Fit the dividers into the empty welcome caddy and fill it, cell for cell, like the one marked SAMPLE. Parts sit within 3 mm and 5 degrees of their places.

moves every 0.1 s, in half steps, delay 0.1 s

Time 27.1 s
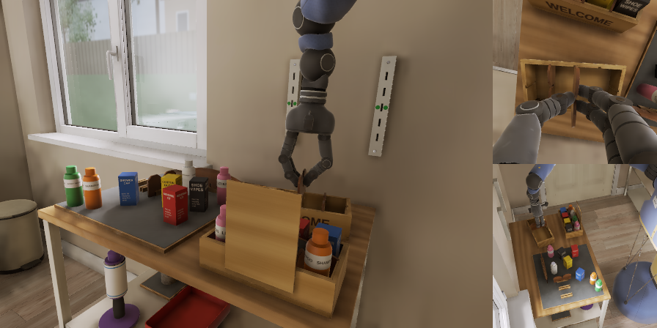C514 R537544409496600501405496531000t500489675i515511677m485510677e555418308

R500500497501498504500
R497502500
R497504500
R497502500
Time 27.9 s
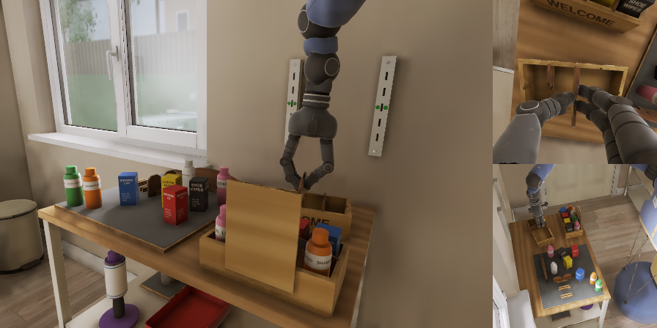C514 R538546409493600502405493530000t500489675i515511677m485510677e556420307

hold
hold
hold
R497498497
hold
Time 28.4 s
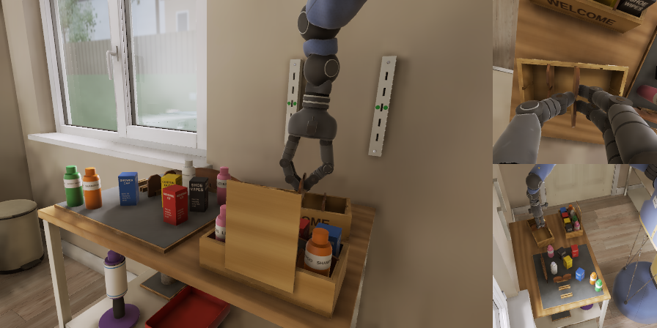C514 R538547409494600502405493530000t500489675i515511677m485510677e556421307

hold
Ri500481491
hold
R497498500
R499502501e497502508
R499508501499500501500e497504511
R497514500
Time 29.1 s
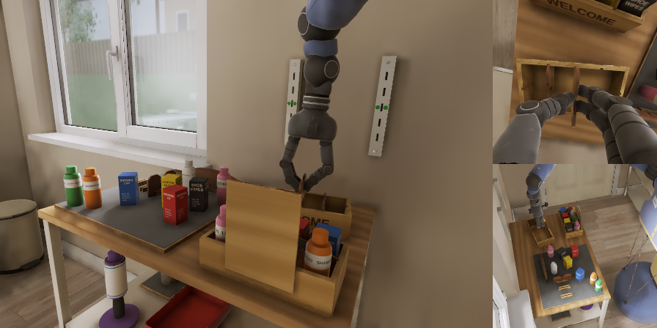C514 R538548409493600502405493530000t500489675i515511677m485510677e556421308

R496520498
R496524498
R497522500
R497518500
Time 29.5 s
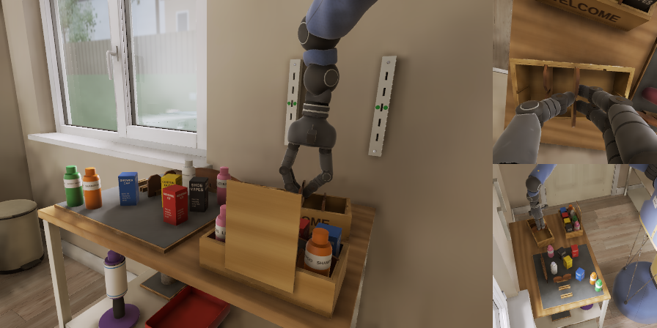C514 R538552409493600501405493530000t500489675i515511677m485510677e556423309

R497516500
R499514499
R499510499
R497506500
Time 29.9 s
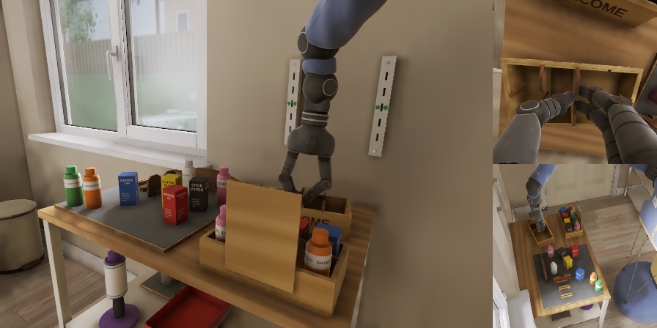C514 R538557409493600501405493530000t500489675i515511677m485510677e556426310

R497502500
R497500500
hold
hold
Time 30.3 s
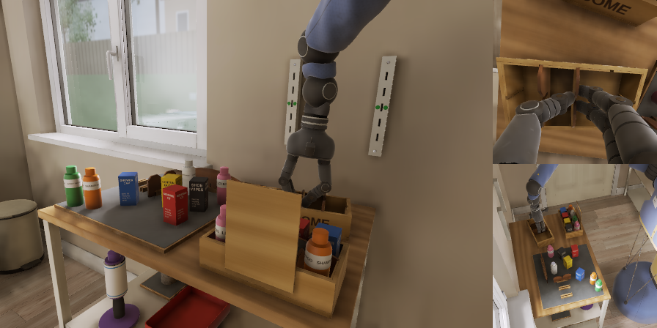C514 R538558409493600501405493530000t500489675i515511677m485510677e557426310

Rt500516493i500486494m500488495
Rt500505498i500495498m500496498
Rt500499500i500501500m500501500
Rt500498500i500502500m500502500
Rt500497500i500503500m500503500
Rt500496500i500504500m500504500
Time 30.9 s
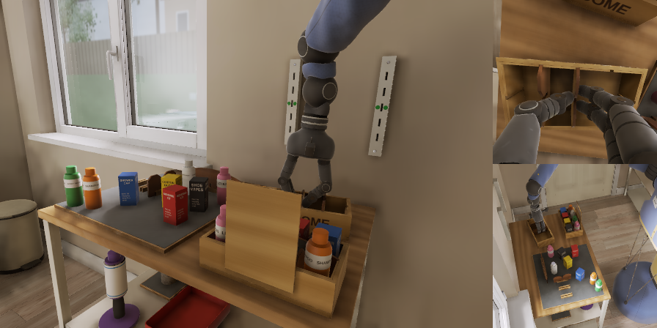C514 R538558409493600501405493530004t500486676i515513678m485513677e556426310

Rt500494500i500505500m500505500
hold
Rt500497501m500503501
hold
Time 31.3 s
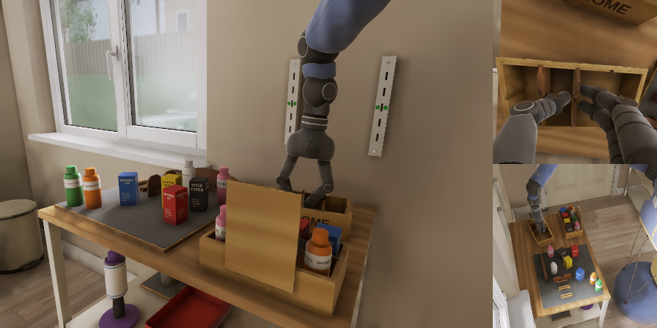C514 R538558409493600501405493530015t500481676i515518678m485518677e556426310

R499492499
R499472499i500501500m500501500
R497448500e497474494
R491424503e494462494
R480412505500502500500e493462496
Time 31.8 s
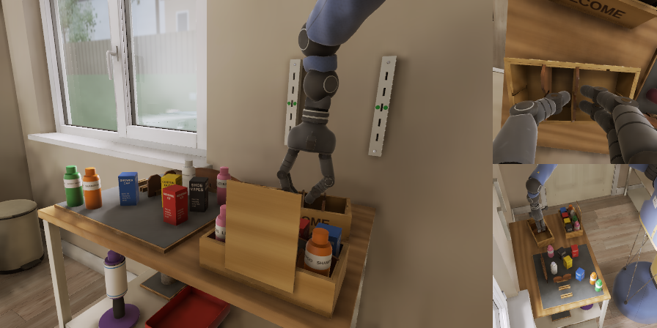C514 R538553409493600502405492530016t500480677i515519678m485519678e556423309

R450422514499504499500e487466512
R423442527499504499500e479474536
R403466535499504499500e476486550
R400484535499506499500e476494553
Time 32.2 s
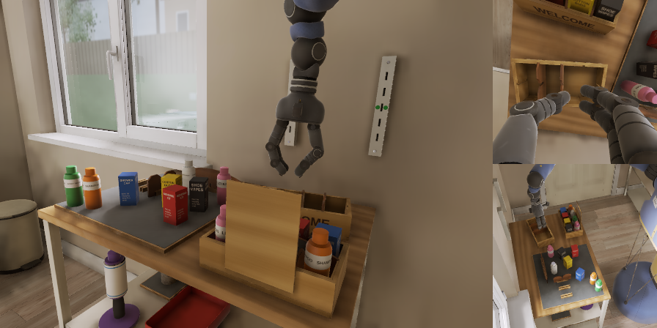C514 R526536414494600502406493532016t500480677i515519678m485519678e552414314

R399494533500506500500e473500559
R399496533500506500500e472504560
R396496533500506500500e469506563
R396498533500506500500e466508566
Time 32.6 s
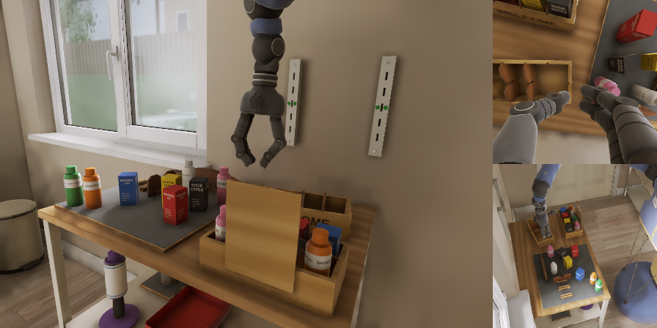C514 R506535420495600502407494536016t500480677i515519678m485519678e547413323

R397498534500506500500e463506566
R397498534500506500500e459506567
R397496534500506500500e455508568
R397496534500506500500e452508568
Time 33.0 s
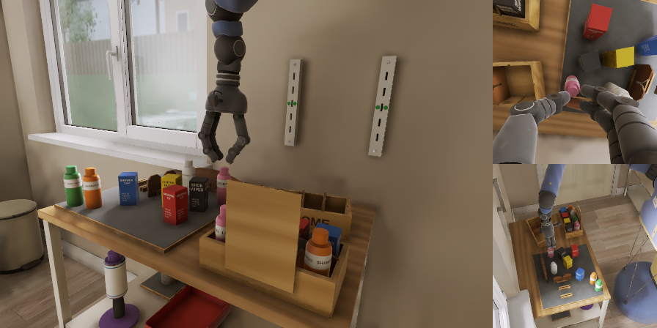C514 R481535429496600502409495541016t500480677i515519678m485519678e536413342

R397498534500506500500e448506567
R397498534501506499500
R396498533501506499500
R399500533500504500500
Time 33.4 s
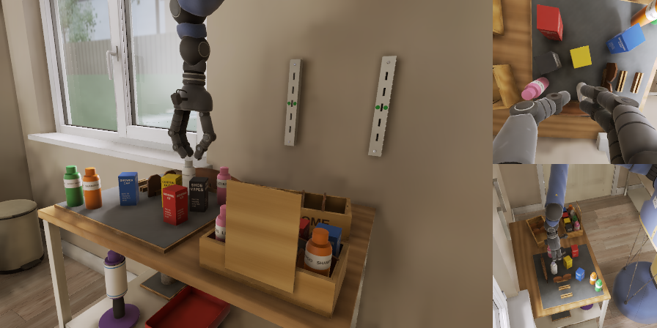C514 R459535437497600502411496546016t500480677i515519678m485519678e523414357

R410516531500504500500e443518560
R426532524500504500500e454526550
R453536515e471530533
R477532505
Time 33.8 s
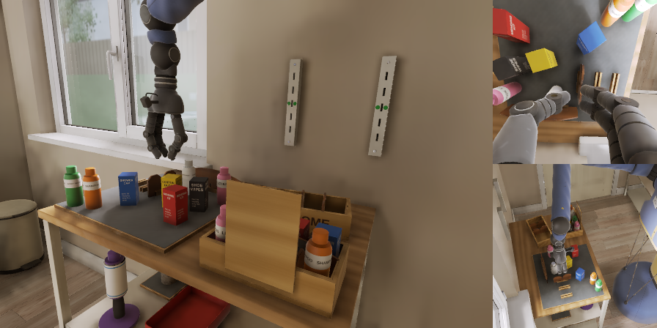C514 R443539443497600501412497548016t500480677i515519678m485519678e514417367

R493524501t500499500
R497514500
R497508500
R496504498
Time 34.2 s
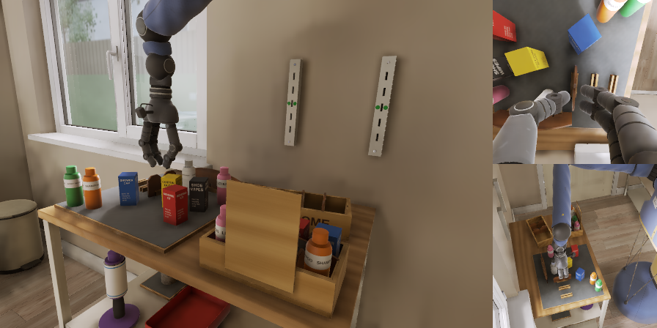C514 R440545444497600501413496548017t500479677i515519678m485519678e512421370

R496502498
R499500499
hold
hold
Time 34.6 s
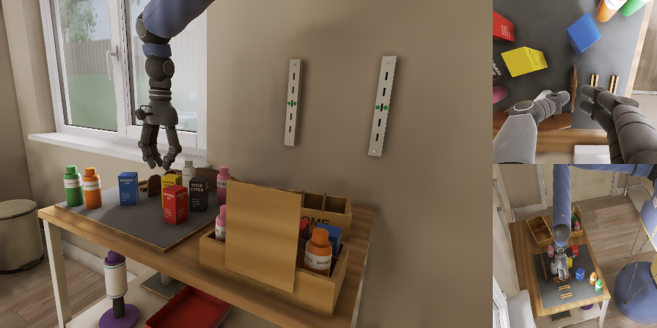C514 R440546444497600502413496548017t500479677i515519678m485519678e512422370

R497498500
hold
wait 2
R497516500500502500500
R497536500
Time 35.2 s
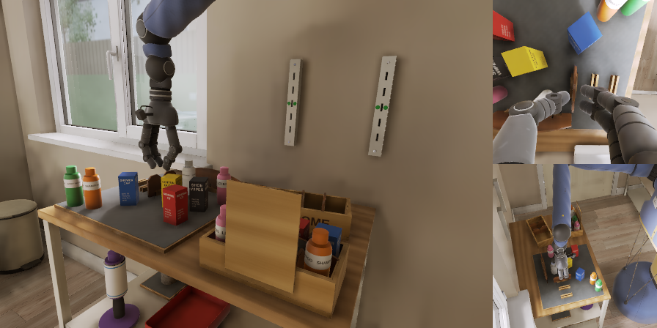C514 R440548444497600502413496549017t500479677i515519678m485519678e512423370

R497540500
R497532500
R497524500e496516507
R497516500
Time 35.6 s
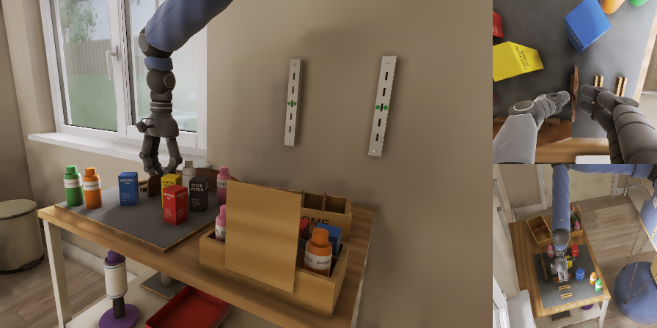C514 R440555444496600501413496549017t500479677i515519678m485519678e512428371

R497508500
R499506499
hold
hold
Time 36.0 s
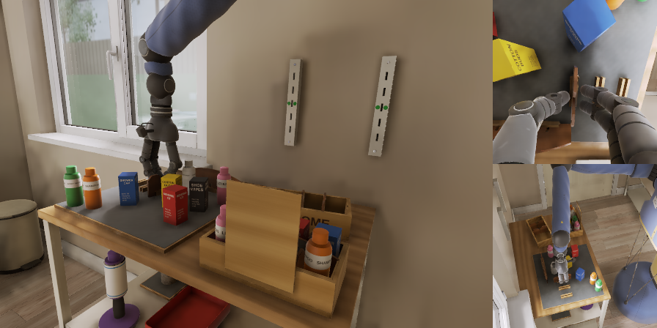C514 R440558445497600501413496549017t500479677i515519678m485519678e512429372

hold
Rt500505500i500496500m500495500
hold
Rt500506500i500496500m500495500
Rt500505500i500496500m500495500
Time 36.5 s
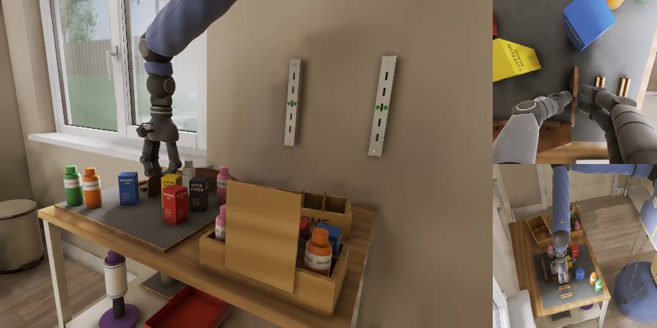C514 R440557445497600502413496549008t500484677i515515678m485515678e512429372

Rt500505500i500496500m500495500
Rt500505500i500496500m500495500
Rt500501500i500496501m500499500
Rt500505498i500497499m500496498
Rt500515493i500491495m500489495
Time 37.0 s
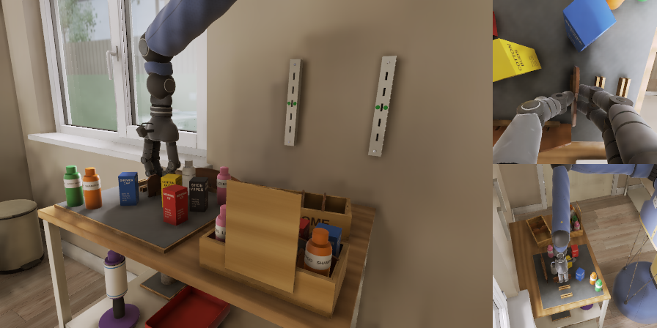C514 R440557445497600502413496549002t500487678i515512679m485512679e512429372

Rt500523488i500484492m500482492
R497486500t500524487i500482492m500481491
R497464500t500524487i500482492m500480491
R499438499
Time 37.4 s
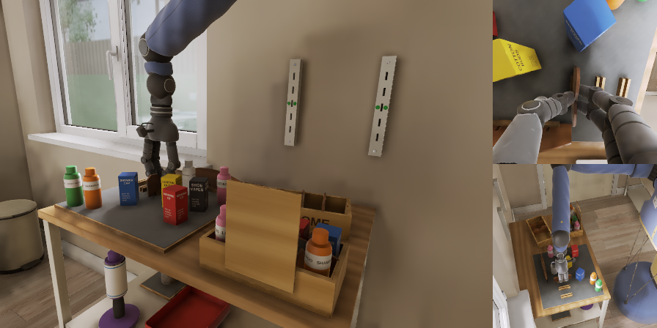C514 R440557445497600501413496549000t500490676i515511678m485511678e512429372

R499416499e497446489
R507406496499498499500e500438483
R524406491499496499500
R550426480500496500500
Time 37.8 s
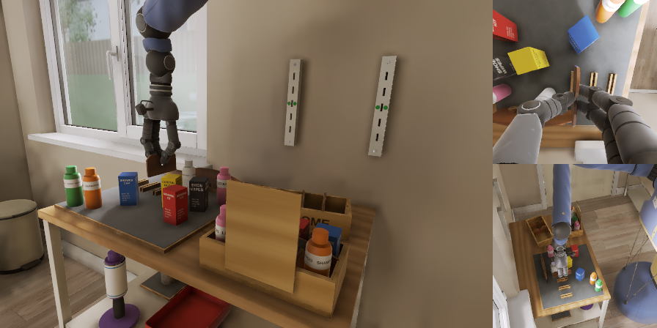C514 R442538444497600502412497548000t500490676i515511677m485510678e514415366

R576450472500496500500
R591474465500494500500e555484442
R594486465500494500500e555488439
R594494465499494499500e554498440
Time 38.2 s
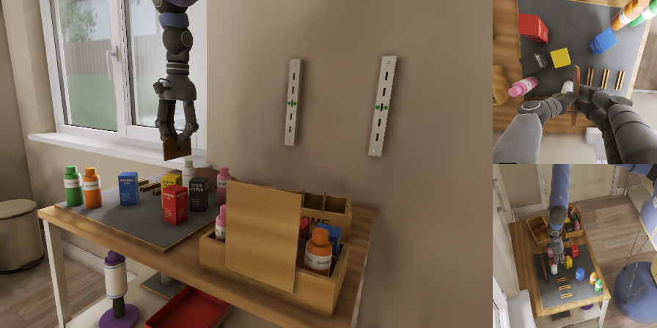C514 R459528438497600502411496545000t500490676i515511677m485510678e526409352

R596496464499492499500e552502439
R593496464500492500500e550498436
R594496463500494500500
R596498464499494499500
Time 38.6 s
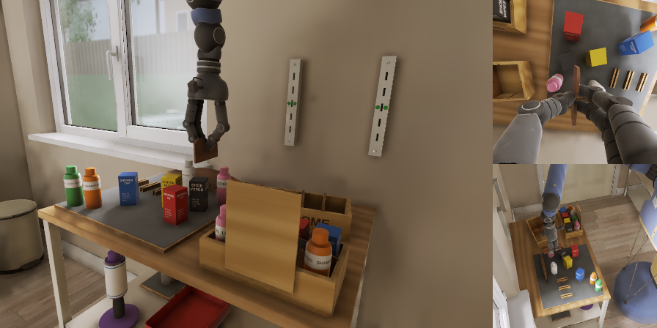C514 R480528430496600502408496540000t500490676i515511677m485510678e538409338

R596498464499494499500
R596498464499494499500e537502440
R596496464499494499500e534500440
R594498465e531502443
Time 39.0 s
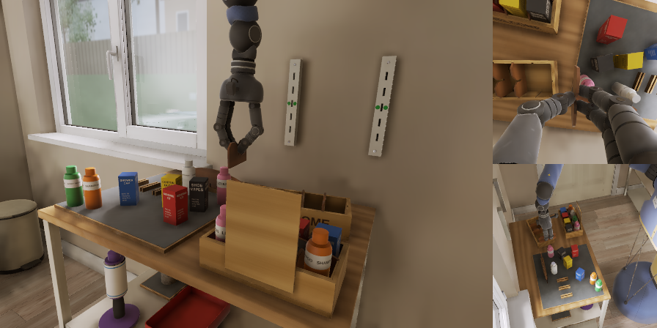C514 R502528422496600501407496535000t500490676i515511677m485510678e546409324

R594506465500496500500e530508444
R580520471501496499500
R557538479500496497500
R530546488
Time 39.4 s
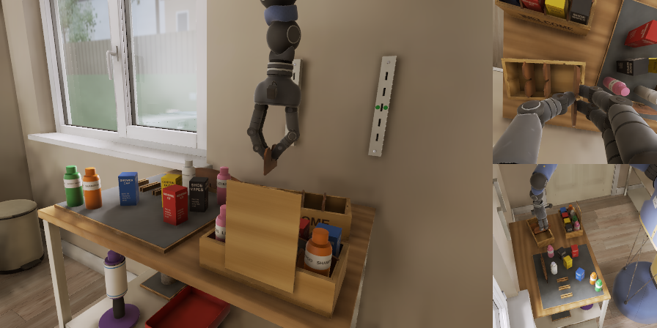C514 R520531415496600502406495533000t500490676i515511677m485510678e551411315

R510542496
R500532497
R497520497
R497514497
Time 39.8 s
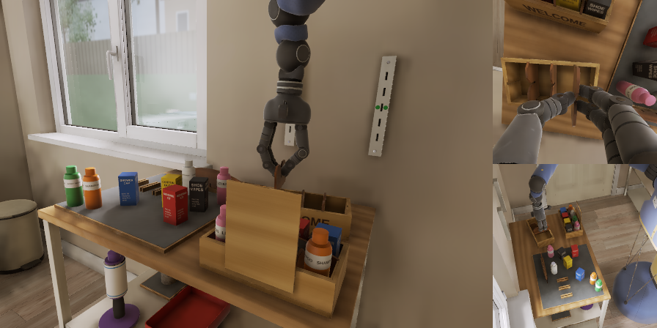C514 R524540414497600501405496532000t500490676i515511677m485510678e553416314

R497508500
R497504500
R497502500
R497502500
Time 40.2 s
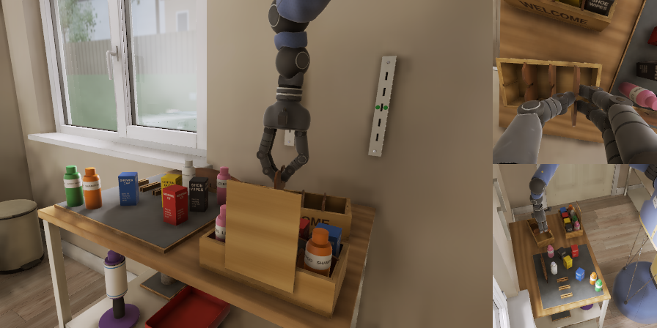C514 R524543413497600501405497532000t500490676i515511677m485510678e553418315

hold
hold
R497498497e499496501
Re500500500
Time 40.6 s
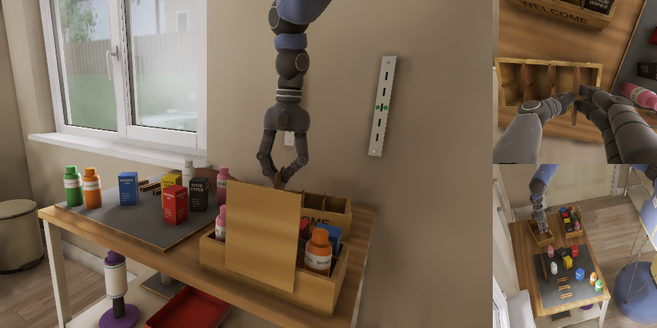C514 R524544414497600501405497532000t500490676i515511677m485510678e553418315

hold
R497498500
hold
hold
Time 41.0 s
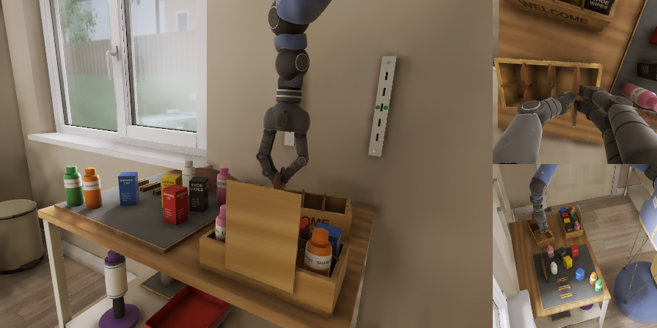C514 R524544413497600501405497532000t500490676i515511677m485510678e553418315

hold
R500498500503498506500
R503498500504496510500
R503500497504498507500
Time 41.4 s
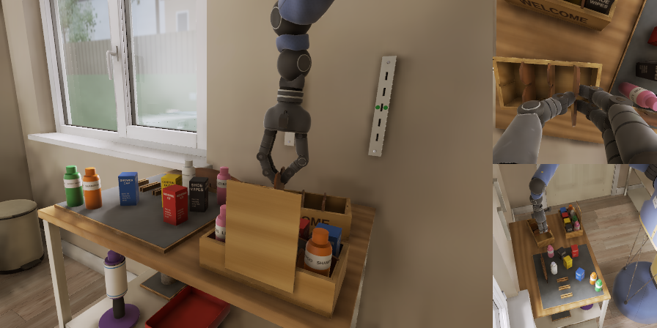C514 R525544414494600502405494531000t500490676i515511677m485510678e553418314

R499504499
hold
R497502500
R497502500
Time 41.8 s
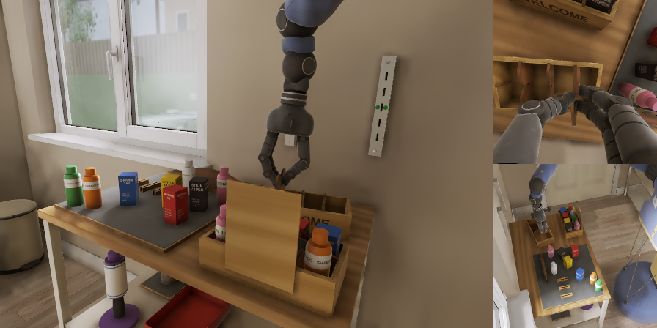C514 R525545414492600504405491530000t500490676i515511677m485510678e554420312

R499502499
R499500499
R497500500
R497500500t500523488i500481491
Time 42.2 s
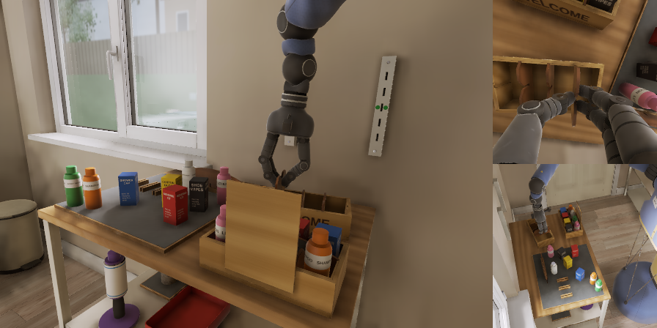C514 R525546414492600504405491530000t500490676i515511677m485510678e555421312

hold
hold
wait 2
R497506500
R496514498
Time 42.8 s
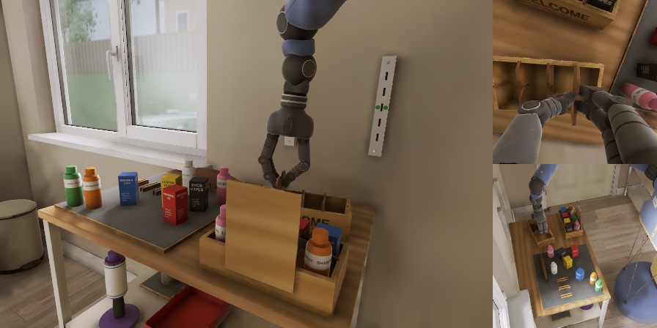C514 R525547414492600504405491530000t500490676i515511677m485510678e555421312

R496518498
R499518499
R499520499e498512510
R497522497
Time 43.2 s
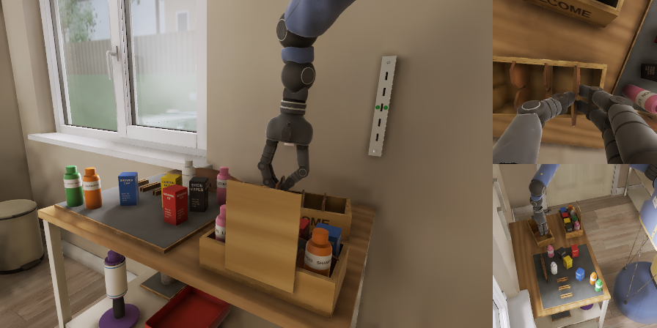C514 R525552414492600503405491530000t500490676i515511677m485510678e555424313

R497520500500500500500
R499518499
R499514499
R499510499
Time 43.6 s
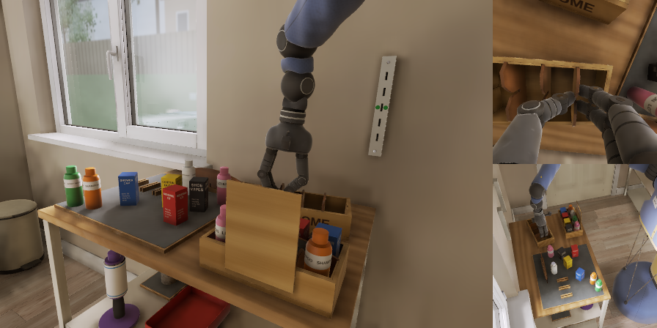C514 R525556414492600503405491530000t500490676i515511677m485510678e555426314

R497506500
R496504498
hold
hold
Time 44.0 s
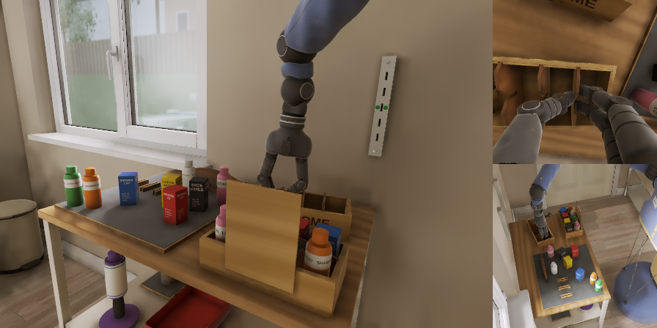C514 R525558414492600503405491530000t500490676i515511677m485510678e555427315

Rt500517492i500486494m500485494
Rt500506497i500495498m500495498
Rt500499500i500501500m500501500
Rt500498500i500502500m500502500
Rt500497500i500503500m500503500
Rt500496500i500504500m500504500
Rt500493500i500507500m500506500
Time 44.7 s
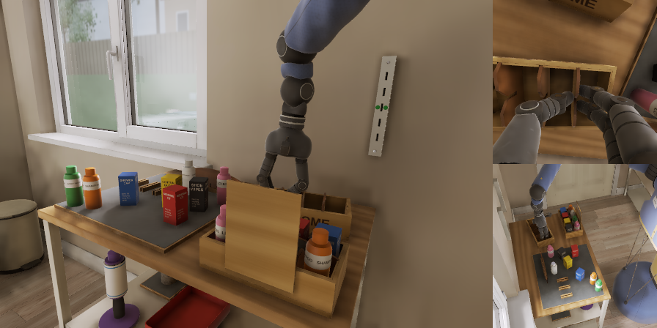C514 R525559413492600503405491530005t500486677i515514678m485513678e555427315

Ri500504500
hold
hold
R499492499
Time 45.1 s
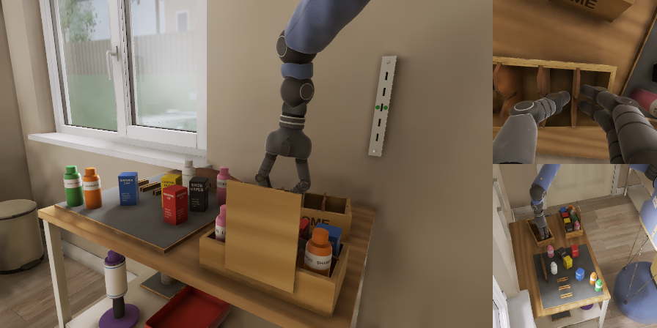C514 R525558413492600503405491530016t500480677i515519678m485519678e555427315

R499474499
R497452500500498500500
R494430503500490500500e493462498
R493420507499482499500
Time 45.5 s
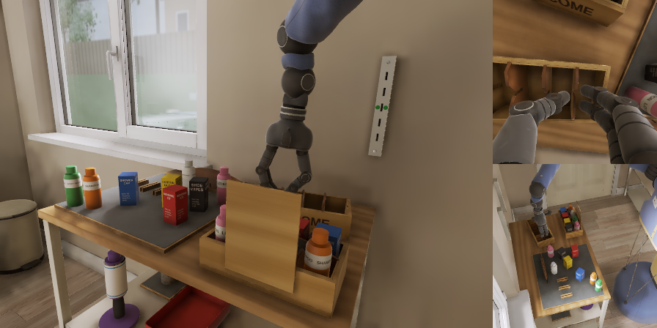C514 R525549414492600503404491527016t500480677i515519678m485519678e554422313

R478430515499474499500
R465448525499466499500
R458464532499464499500
R455476534499464499500e469478552
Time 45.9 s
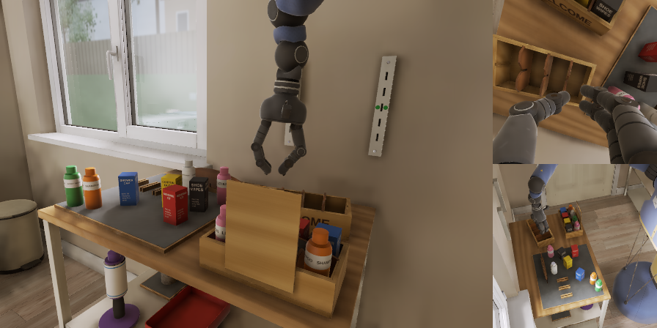C514 R519538418492600501400492504017t500480677i515519678m485519678e550414319

R457484533499464499500e468482553
R457488530500464497500e469486549
R457492530501464499500e471490547
R457494530501464499500
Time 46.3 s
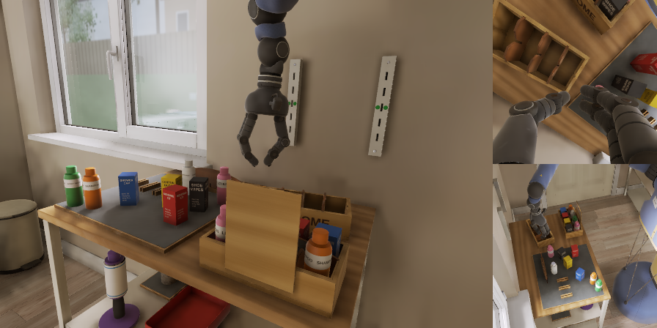C514 R511536425493600499402493479017t500480677i515519678m485519678e545410327

R457496530501464499500
R457498530501466499500
R458496532501466499500
R457496530500464500500
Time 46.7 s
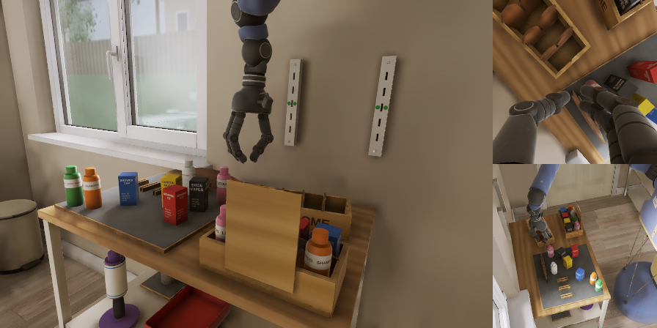C514 R501535433495600498413494451017t500480677i515519678m485519678e536407339

R457496530501464499500e461490546
R455498532501464499500
R454498533501464499500
R453500534501466499500
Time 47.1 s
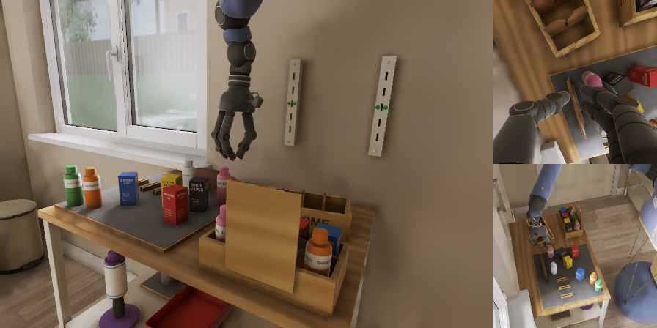C514 R492535440496600497430495429017t500480677i515519678m485519678e528404348

R451506536501466499500
R453516534501468499500
R465522525501476499500
R481524512501484499500
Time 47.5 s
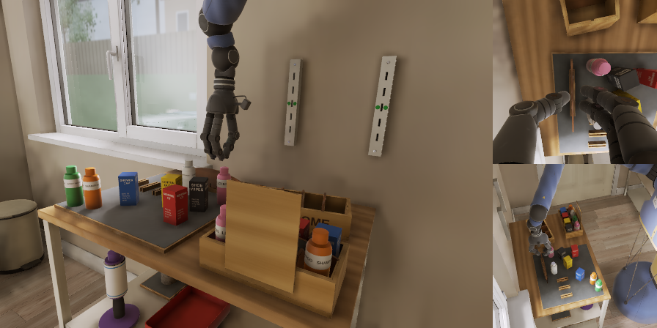C514 R483539447498600496448496415017t500480677i515519678m485519678e520405358

R490518504e493512513
R494512500e496508507
R497506500
R497502500
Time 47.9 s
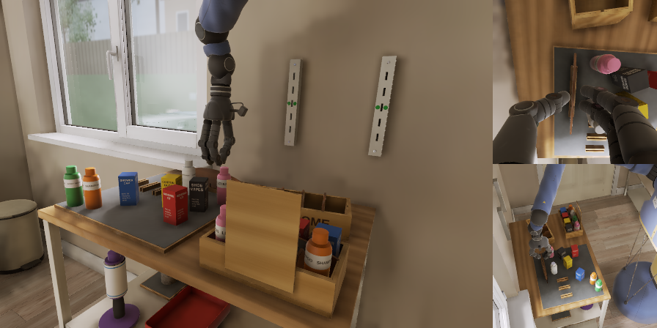C514 R482543448498600497451496413017t500480677i515519678m485519678e518407359

R497500500
hold
hold
hold
R496512498501498501500
